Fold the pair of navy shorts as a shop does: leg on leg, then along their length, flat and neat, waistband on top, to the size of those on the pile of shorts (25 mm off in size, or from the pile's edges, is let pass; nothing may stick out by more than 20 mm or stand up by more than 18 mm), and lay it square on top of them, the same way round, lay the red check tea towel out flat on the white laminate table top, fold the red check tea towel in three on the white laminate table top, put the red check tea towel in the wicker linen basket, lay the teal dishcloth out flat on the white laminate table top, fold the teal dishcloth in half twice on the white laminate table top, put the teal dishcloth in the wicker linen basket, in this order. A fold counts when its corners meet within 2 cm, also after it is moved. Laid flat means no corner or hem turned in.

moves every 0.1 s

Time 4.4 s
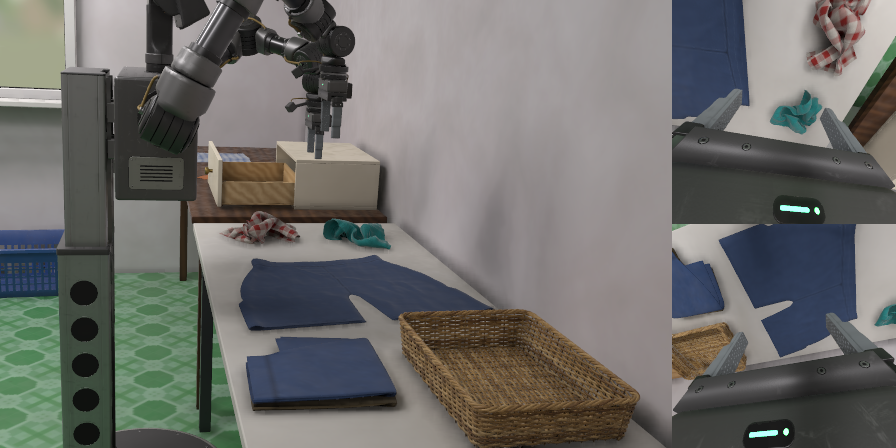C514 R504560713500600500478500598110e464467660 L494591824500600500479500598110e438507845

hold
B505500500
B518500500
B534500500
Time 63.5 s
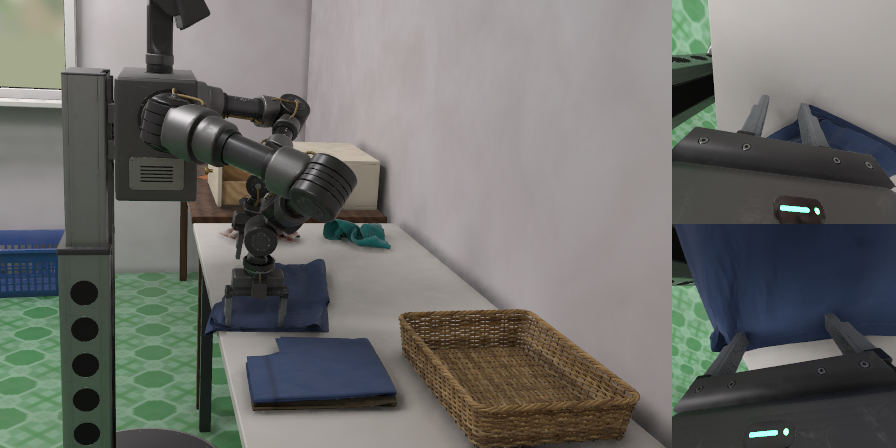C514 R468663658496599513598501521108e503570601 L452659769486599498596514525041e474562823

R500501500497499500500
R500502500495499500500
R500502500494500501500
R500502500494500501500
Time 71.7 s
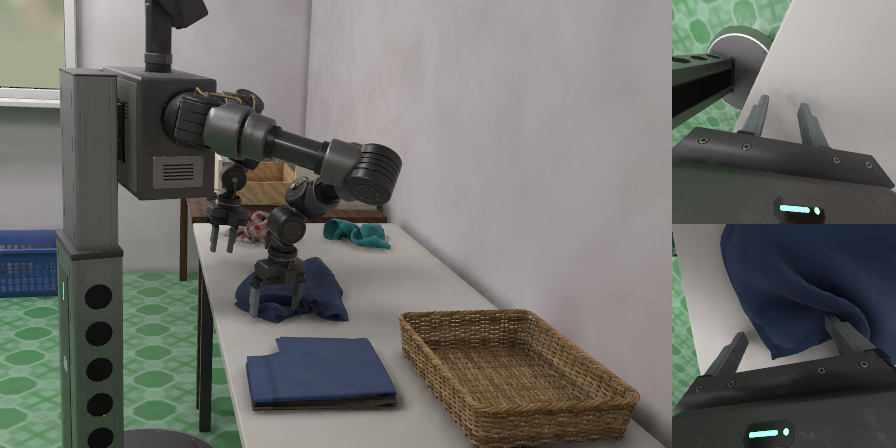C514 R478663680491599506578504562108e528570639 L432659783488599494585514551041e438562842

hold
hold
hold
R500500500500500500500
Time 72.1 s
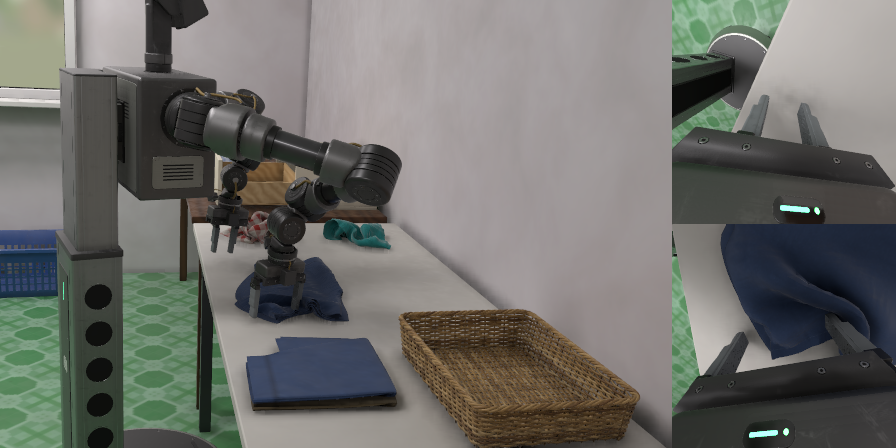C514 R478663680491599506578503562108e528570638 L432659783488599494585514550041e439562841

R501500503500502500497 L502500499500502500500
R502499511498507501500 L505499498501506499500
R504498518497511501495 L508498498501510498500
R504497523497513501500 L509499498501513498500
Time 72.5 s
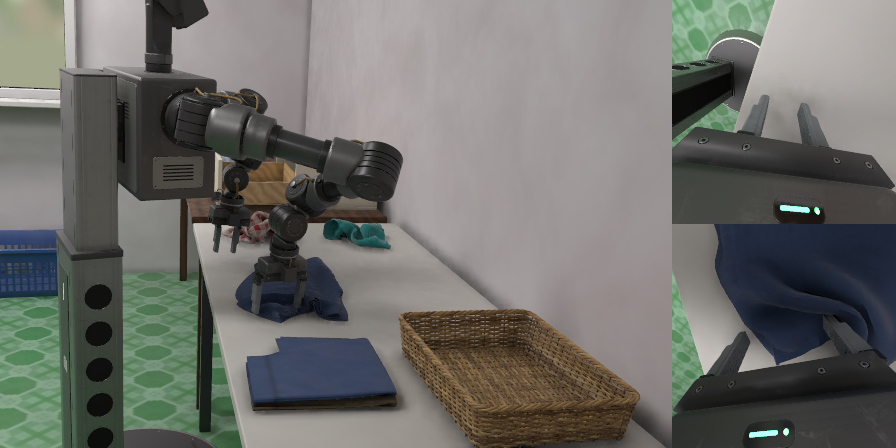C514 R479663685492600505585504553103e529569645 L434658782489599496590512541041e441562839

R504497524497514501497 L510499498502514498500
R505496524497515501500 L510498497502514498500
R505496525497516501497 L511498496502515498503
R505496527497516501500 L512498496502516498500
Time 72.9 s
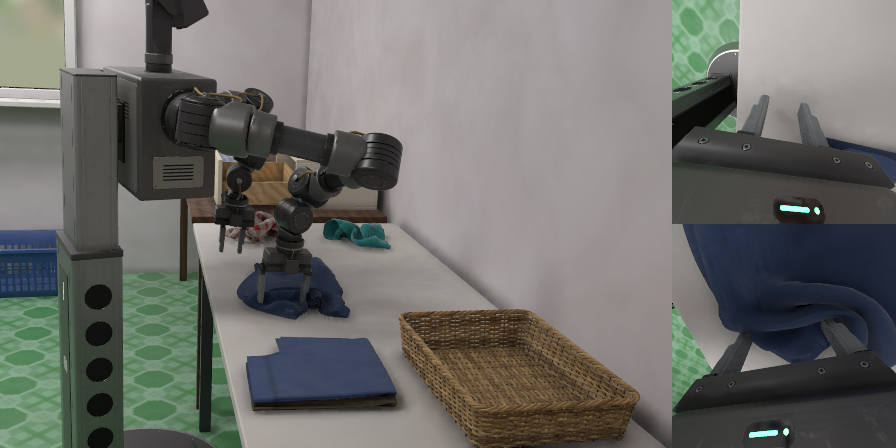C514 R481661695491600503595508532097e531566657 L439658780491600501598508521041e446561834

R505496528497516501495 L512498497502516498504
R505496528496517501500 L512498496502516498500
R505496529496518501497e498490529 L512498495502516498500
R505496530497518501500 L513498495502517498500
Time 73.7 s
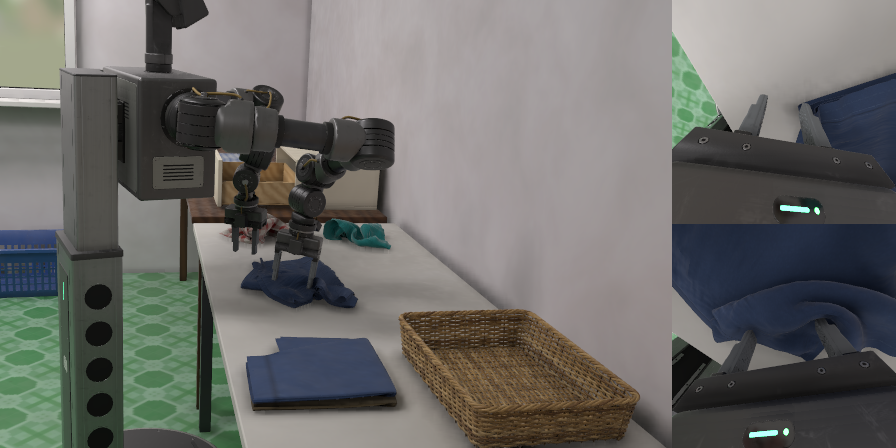C514 R486658719487599497597512481082e529560679 L449656777500600509596502474045e455557823

R505496531497519501497 L513497495502518497505
R505496532497519500500 L514497495502518497500
R505496531496518500496 L514498495502518498500
R506496531496519501500 L514498496502518498500
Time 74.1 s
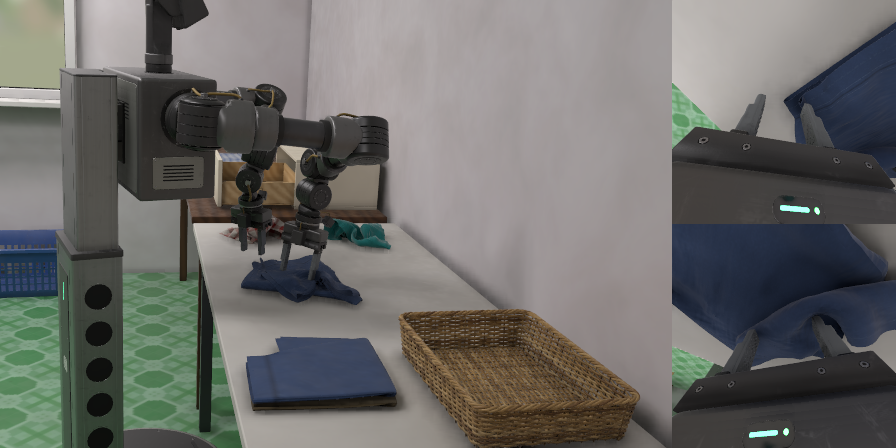C514 R489656734485599495586511451075e526559689 L456655775507599511584500446050e457556819

R505495531496519501496 L513498496502518497500
R505496530497518501500 L513497495502517497500
R505496530497518501500 L513497495502517498504
R505496529496518501500 L513498495502517498500
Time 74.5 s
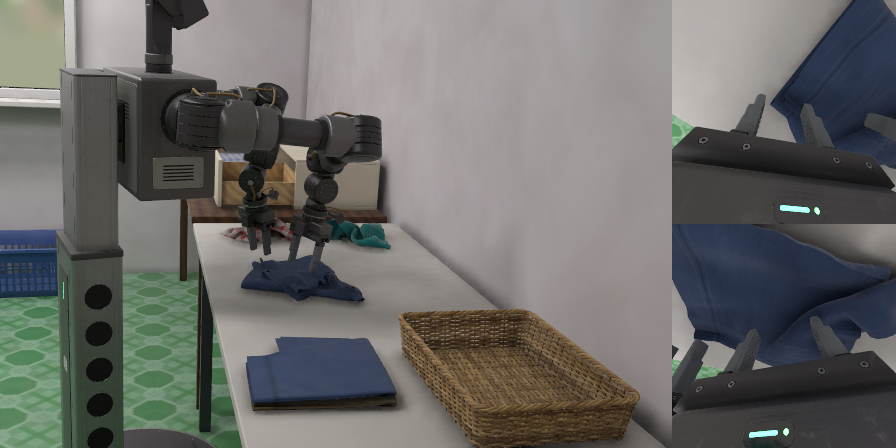C514 R491654746481598494569509428071e522560697 L462654773513598511567499426054e459555817

R505495529496518500495 L513498495501517497505
R505496528497517500500 L512498495501516497500e502495497
R504496528497517500497 L512498495502515498500
R504496526497516501500 L512498495502515498500
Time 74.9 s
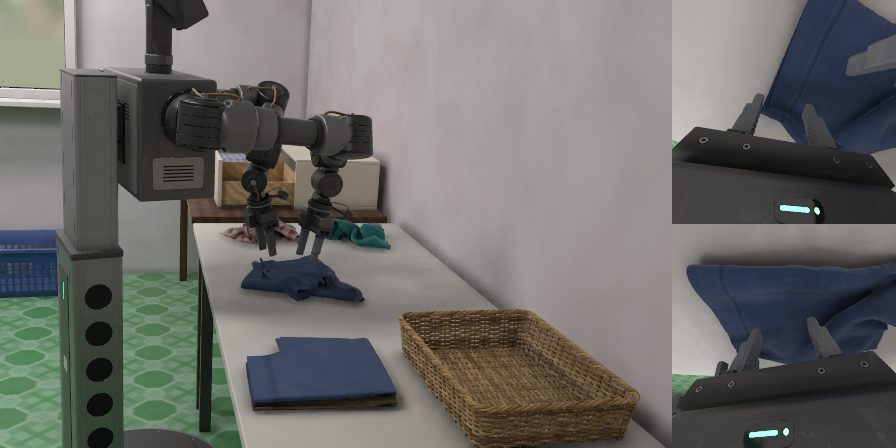C514 R493652759479598494549505413063e518560706 L467653770519598510548499412055e460553815

R504496525497515501500 L512497495502515498500
R505497524497515500500 L510498496501514498503
R504497524498514500495e486496518 L509498496501513498500
R503497522498513501500e486493520 L509498496501512498500
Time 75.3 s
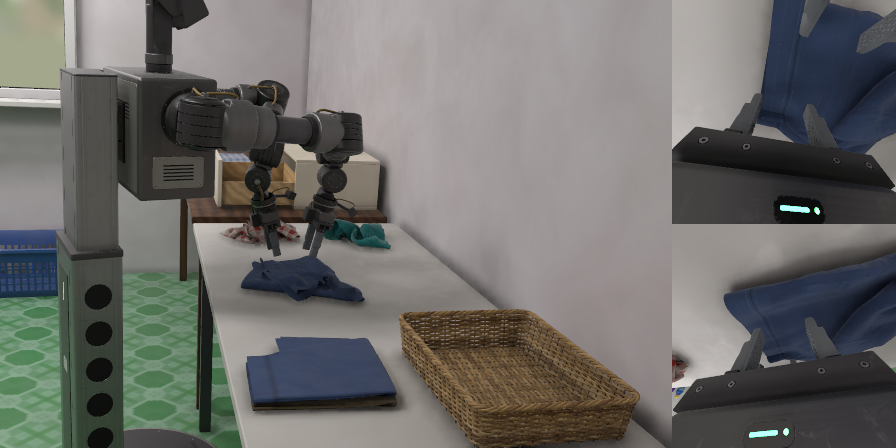C514 R495651767477597495531502405058e512560714 L471652769523597508531500405058e460553815

R503497518498511500500e487494518 L508499496501511498500
R502499509e493497508 L504500498
R501499503
hold
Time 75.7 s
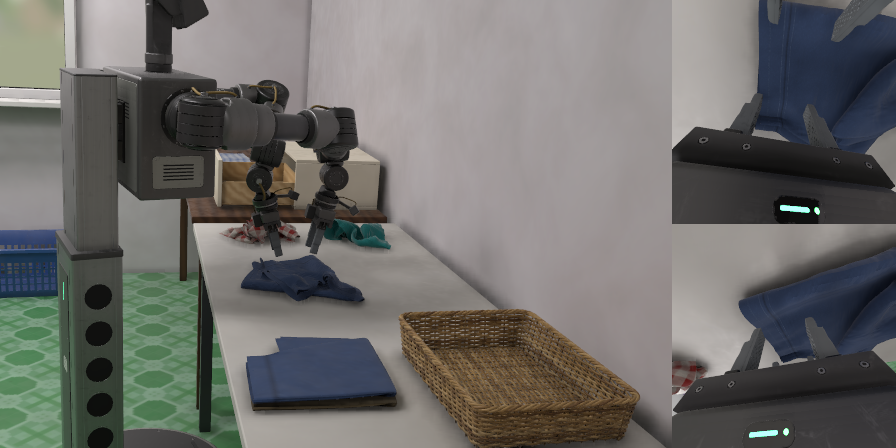C514 R496650772476597495522501402058e508558719 L473652768525597506522500402058e460553815

R500500499500500500500
R500500500 L499500501
R499501503 L498501503
R497502505500499500500 L497502504500499500500
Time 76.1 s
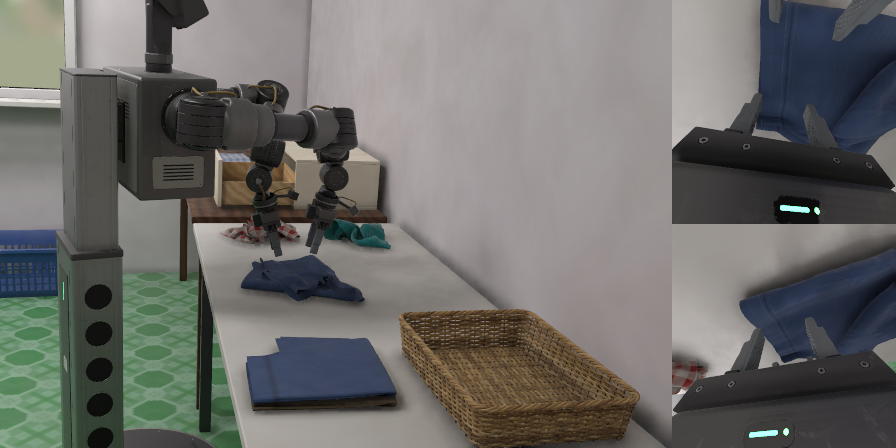C514 R496650773476597495522501402058e508558720 L473652768525597506522500402058e459553816

R496503508 L497502506
R495503510500499500500 L496503507500499501500
R495505511500498500500 L495504508500498501500
R495506510500498500500 L495505509500498501500
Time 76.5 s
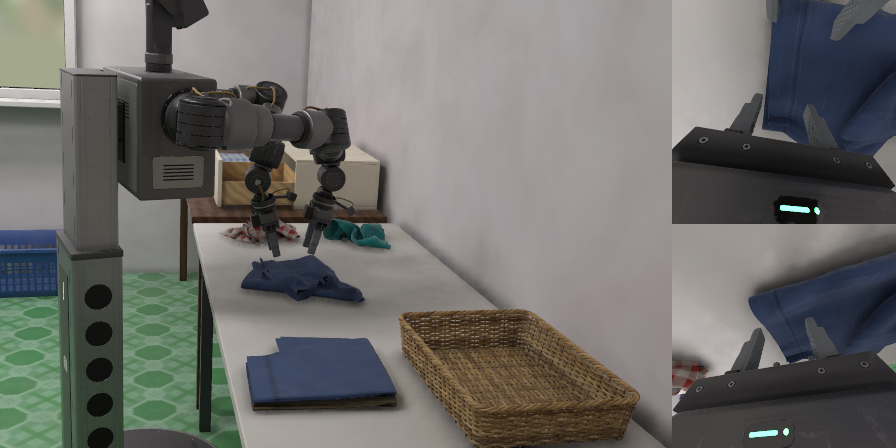C514 R494652777476597494524500403058e504560724 L471654772524597507524501403058e458554818

R495508510500498500500 L495506509500498500500
R496508509500498500500 L496507507500498500500
R496509508500498500500 L497508505500497501500
R498510506500498499500 L498508503
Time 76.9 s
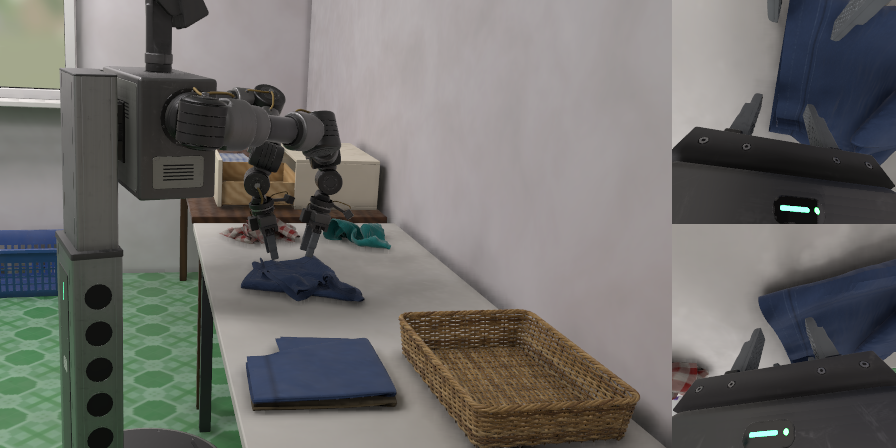C514 R492656781476597494527500404058e498562729 L469657775523597507528501404058e456556821

R498510503 L499509501
R499510501500499500500 L499509500
R501511500 L500509500499499500500
R500511500 L500509500
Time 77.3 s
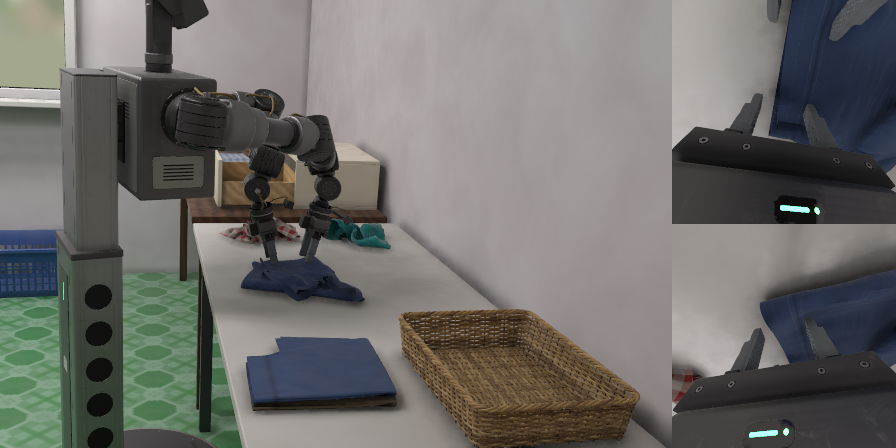C514 R492660781476597493528500404058e494566731 L469660775523597507528500404058e455560822

R499510500 L500509500500500500500
R500508500 L500507500
R500507500 L500505499
R500505500 L500504499
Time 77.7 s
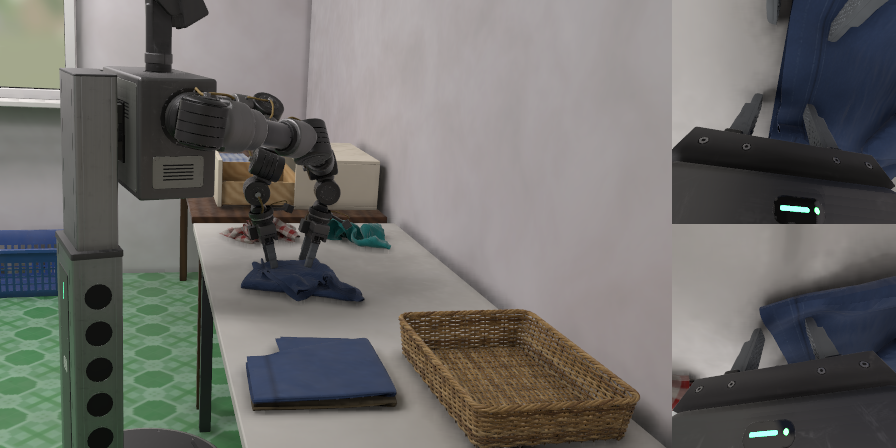C514 R492663781476597493528500404058e492568732 L469663775523597507528500404058e455563822

L500504500
hold
hold
R500504499499500500500 L500504500498500500500
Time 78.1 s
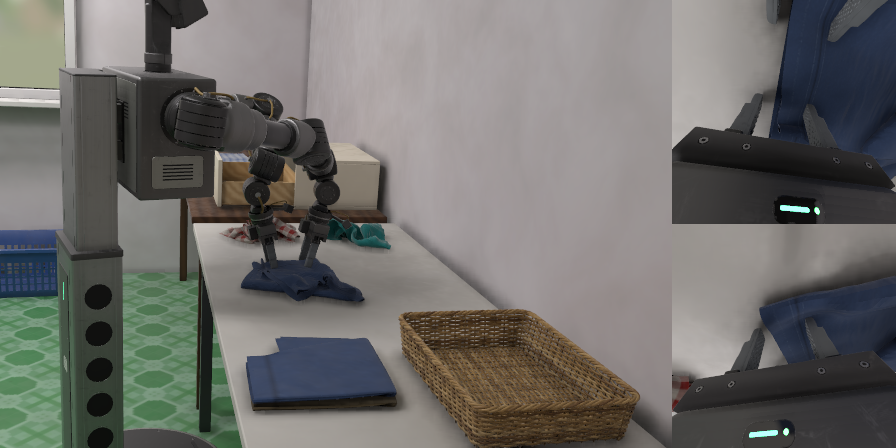C514 R492663781477597492528499404058e492568733 L469663775524597506528499404058e455563822

R500504499497500499495e491498506 L500503500495500499495
R500503499 L500503499496500499500
R500503498499500500494 L500503498498500500494
R501502497500500500494 L501502497500500500494
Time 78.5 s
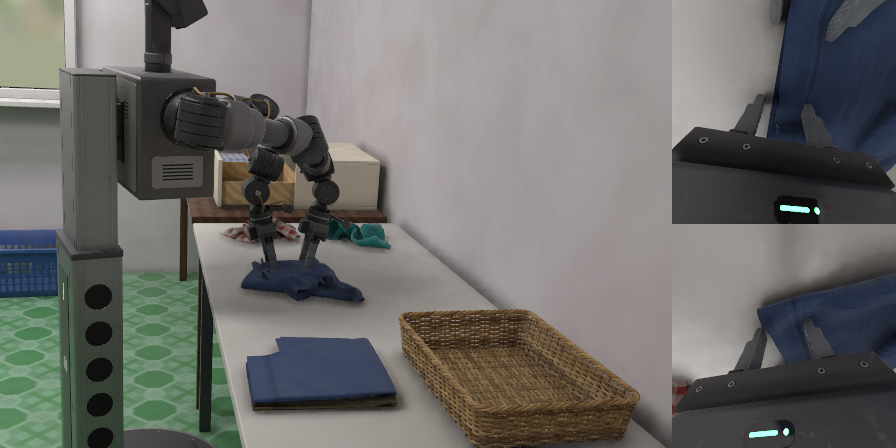C514 R492664781478597489528496404048e489567734 L469664774525597501529494404048e452564827

R502502496 L501502497500500500500
R501503497500500500494 L501502498500500500495
R501503497499500500500 L501502498499500500500
R501502497499500500494 L501502498499500500494
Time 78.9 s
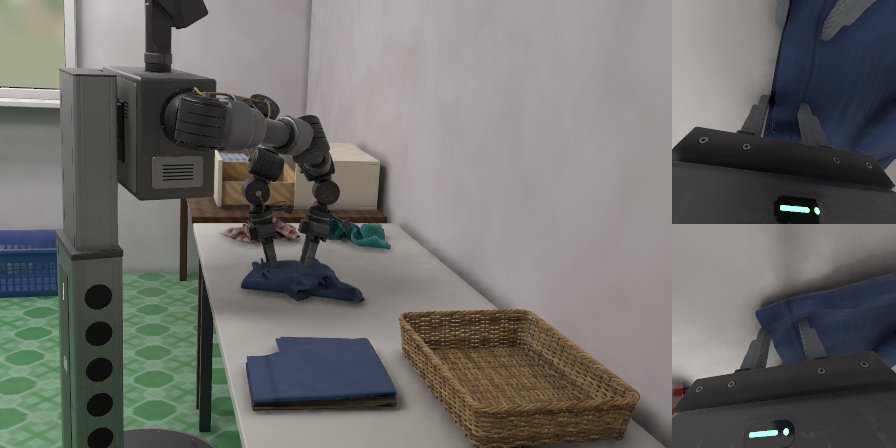C514 R493664779479597488528494404037e490567734 L470664773526597500529492404037e452565826

R501503497 L501502497
R501503497499500500494 L501502497500500500494
R501502496 L501502497499500500500
R501503497499500500494 L501502498499500500494
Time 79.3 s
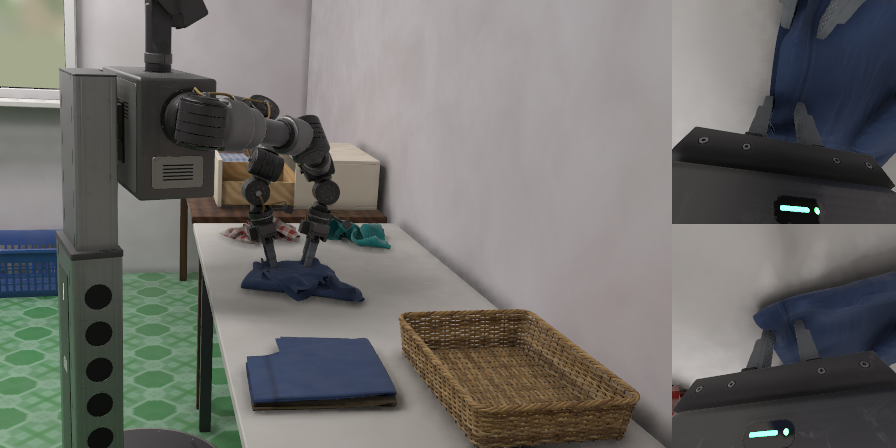C514 R493664778479597487528493404025e490567734 L470664771526597498529491405026e451565826

R501503497499500500500 L501502497499500500500
R501502497499500500494 L501502497499500500494
R502502496 L502502496
R502503495499500500494 L501502497500500500494
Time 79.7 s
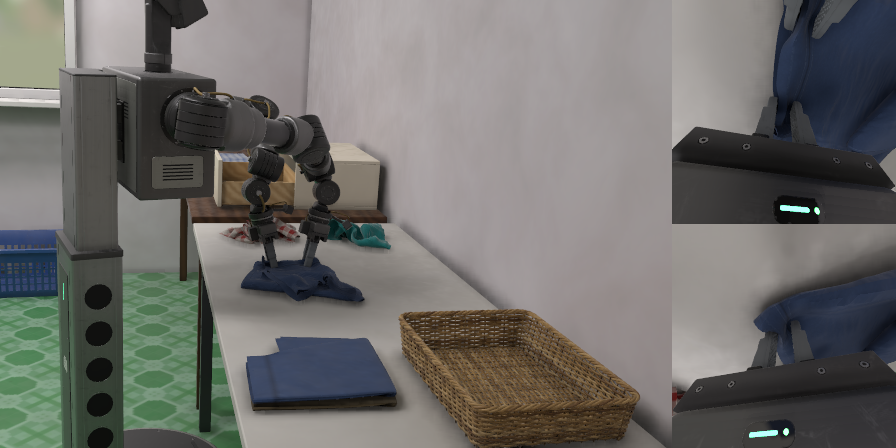C514 R493663777479597485528492404017e490567734 L471663770526596497529490405016e451565826

R502502495 L501502496
R502503496500500500494 L501502497500501501494
R502503496 L501502497
R502502497500500500495
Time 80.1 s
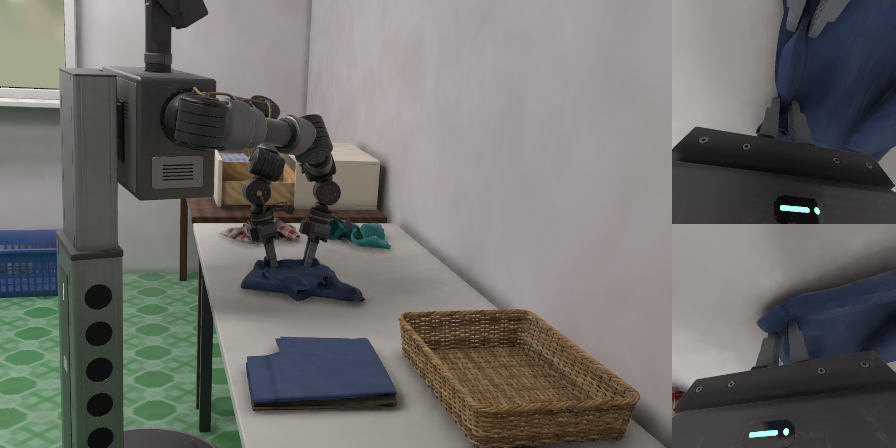C514 R493663776479597486528492404012e492566733 L471663769526596497528490405013e452565825

hold
R501503498 L500503499500500500496
L500503499500500500504
R501503498500500500497
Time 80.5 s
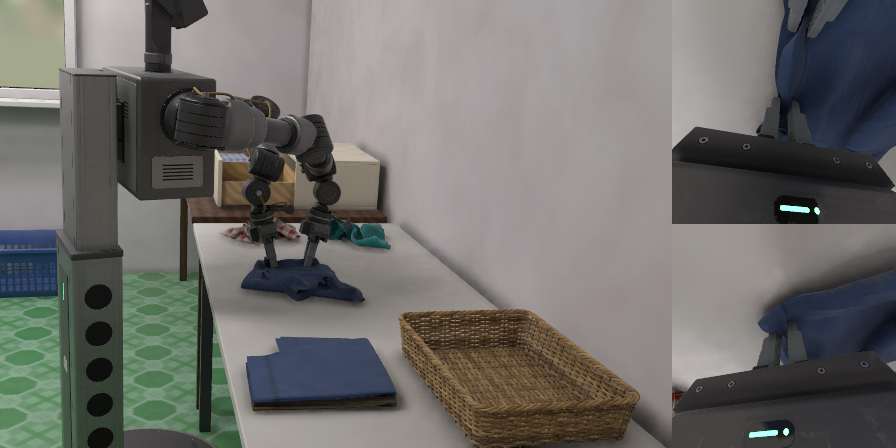C514 R493663776479597486528492404011e493566733 L471663769527596497528490405013e452565825

R501503498500500500497
R501503499499500500497
R501503499499500500497
R501503498500500500497
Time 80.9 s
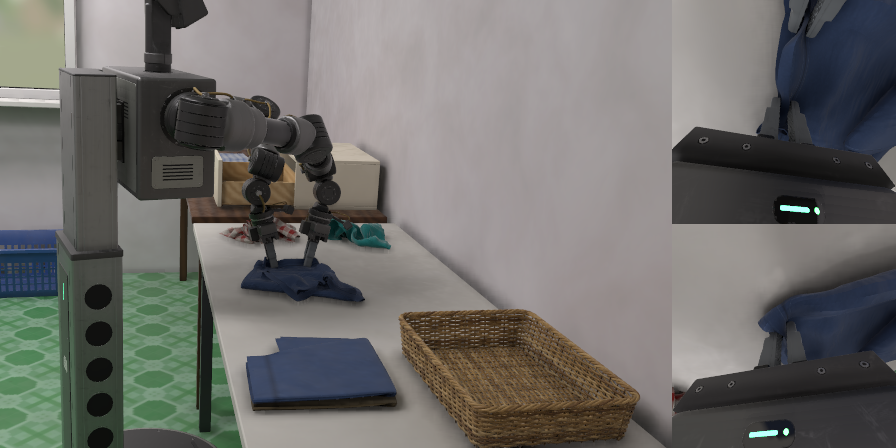C514 R493663776479597485528491404008e492566733 L471663769527596497528490405013e452565825

hold
R502504499
R502504499
R502504499499500500497
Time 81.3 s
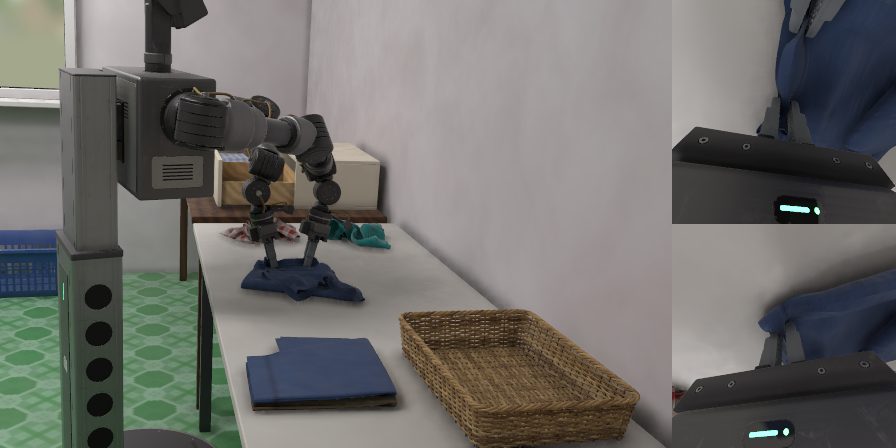C514 R493663776478597485528492404007e493566733 L471663769527596497528490405013e452565825

R502504499499500500504
R502505499500499499504
hold
hold
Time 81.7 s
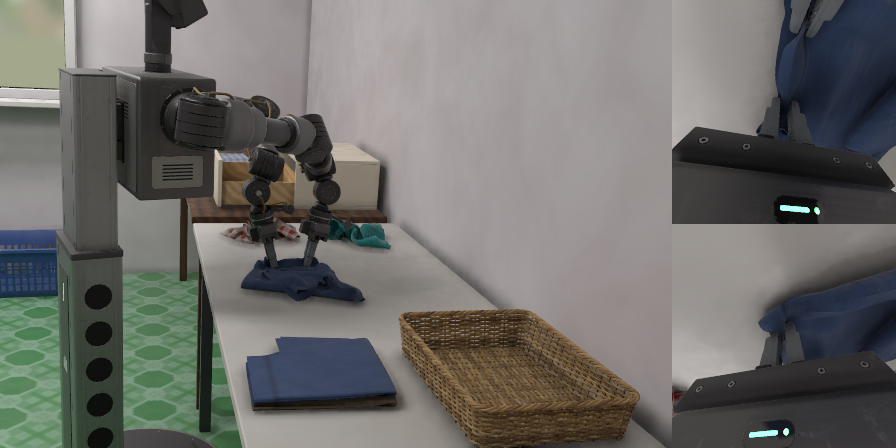C514 R493663776479597485528491404007e492566733 L471663769527596497528490405013e452565825

hold
R502499497501500500500 L500497498e504494494
R503493495 L501491496501500501500
R503487493502500501504 L502486494502500502504
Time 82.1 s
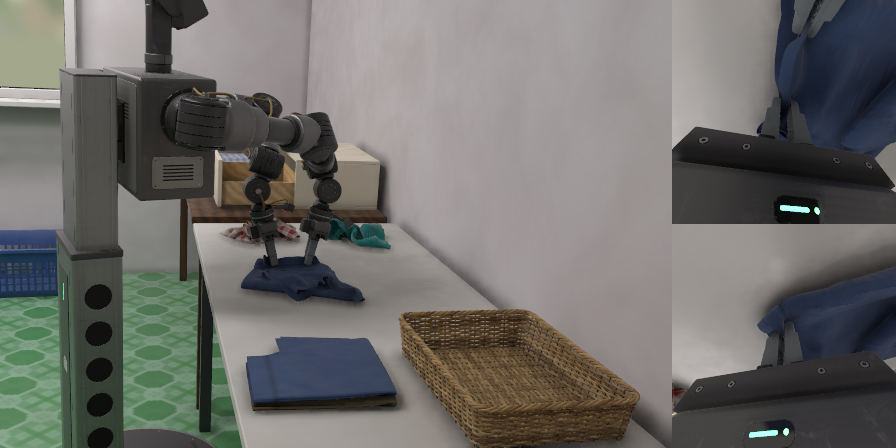C514 R494661775479597486528492404004e495565731 L471661768526597498528491404011e454563824

R502483493503500501504 L501483493503500502500
R502480493503500501500 L501480494503500501500
R502479493503500501500 L501479493503500501504
R502478492 L501478493
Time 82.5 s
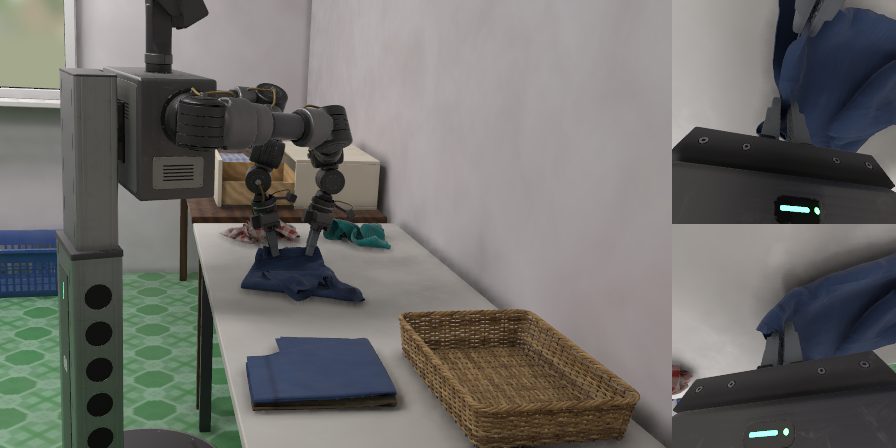C514 R494653772477597490528497404004e504558724 L472652765524597502528495404011e458555817

R503477491501501500500 L502477492501500500500
R503476490501501500500 L502476491501501500500
R503475489 L502475490
R503473488501501501500 L503473489501501501500
